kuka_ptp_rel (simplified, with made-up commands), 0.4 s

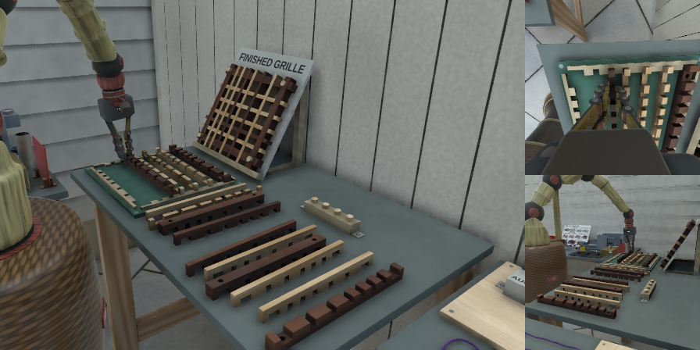R joints -72 35 28 72 -6 41 -35, 258 658 909, 8 4 -100, 93 37 9, 11. Torso joints 274. Base. Camera 277 -703 1386, 28 88 -39, 96 -29 2

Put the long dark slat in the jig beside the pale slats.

PTP_REL {A1 0.17, A2 0.18, A3 0.23, A4 0.07, A5 0.32, A6 -0.50, A7 0.65}
GRIP(0.3)
